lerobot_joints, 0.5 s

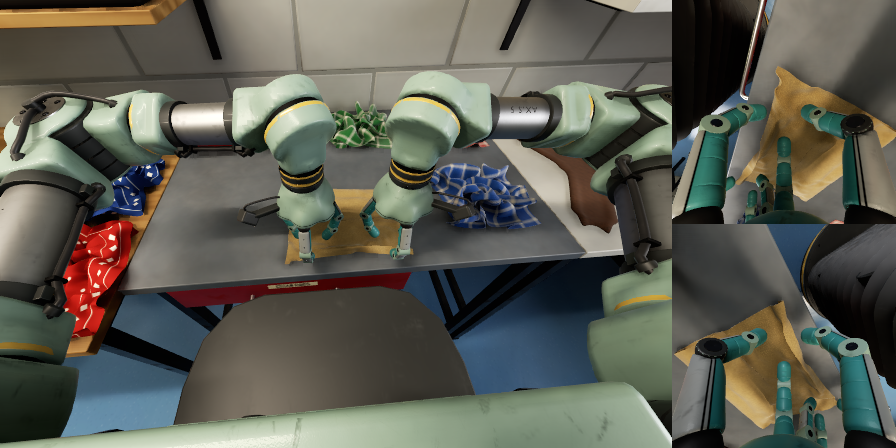R joints 95 37 -84 129 -120 116 115, 367 -134 819, -1 0 -100, -50 87 0, 46, tips 0 -31 147, 27 15 147, -27 16 147. L joints 93 17 -82 119 -124 118 115, 373 18 819, 0 0 -100, 60 80 0, 45, tips 0 31 147, 27 -16 147, -26 -15 147. Torso joints 178. Base. Head -5 51. Camera 101 -7 1207, 62 -5 -78, -8 -100 0
{"right_j1.pos": 94.7, "right_j2.pos": 36.8, "right_j3.pos": -84.1, "right_j4.pos": 129.4, "right_j5.pos": -120.0, "right_j6.pos": 115.8, "right_j7.pos": 114.8, "right_grip.pos": 32, "right_thumb_x.pos": 0.0, "right_thumb_y.pos": -30.7, "right_thumb_z.pos": 146.9, "right_index_x.pos": 26.9, "right_index_y.pos": 15.2, "right_index_z.pos": 146.9, "right_middle_x.pos": -26.8, "right_middle_y.pos": 15.6, "right_middle_z.pos": 146.8, "left_j1.pos": 92.8, "left_j2.pos": 16.9, "left_j3.pos": -82.5, "left_j4.pos": 118.6, "left_j5.pos": -123.7, "left_j6.pos": 118.2, "left_j7.pos": 115.1, "left_grip.pos": 32, "left_thumb_x.pos": 0.0, "left_thumb_y.pos": 30.7, "left_thumb_z.pos": 146.7, "left_index_x.pos": 26.5, "left_index_y.pos": -15.7, "left_index_z.pos": 147.2, "left_middle_x.pos": -26.1, "left_middle_y.pos": -14.9, "left_middle_z.pos": 147.1, "t1.pos": 177.9, "forward.pos": 0.0, "left.pos": 0.0, "turn_left.pos": 0.0, "pan.pos": -4.7, "tilt.pos": 51.4}

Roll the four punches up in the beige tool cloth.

{"right_j1.pos": 91.8, "right_j2.pos": 36.9, "right_j3.pos": -84.8, "right_j4.pos": 130.4, "right_j5.pos": -122.7, "right_j6.pos": 114.8, "right_j7.pos": 119.3, "right_grip.pos": 32, "right_thumb_x.pos": 0.0, "right_thumb_y.pos": -30.8, "right_thumb_z.pos": 146.9, "right_index_x.pos": 26.3, "right_index_y.pos": 15.4, "right_index_z.pos": 146.8, "right_middle_x.pos": -26.9, "right_middle_y.pos": 15.7, "right_middle_z.pos": 146.8, "left_j1.pos": 90.1, "left_j2.pos": 17.0, "left_j3.pos": -83.5, "left_j4.pos": 119.7, "left_j5.pos": -126.3, "left_j6.pos": 117.6, "left_j7.pos": 119.8, "left_grip.pos": 31, "left_thumb_x.pos": 0.0, "left_thumb_y.pos": 29.9, "left_thumb_z.pos": 146.7, "left_index_x.pos": 26.6, "left_index_y.pos": -15.9, "left_index_z.pos": 147.1, "left_middle_x.pos": -25.4, "left_middle_y.pos": -14.8, "left_middle_z.pos": 147.0, "t1.pos": 177.9, "forward.pos": -0.1, "left.pos": 0.1, "turn_left.pos": 0.0, "pan.pos": -4.7, "tilt.pos": 51.4}
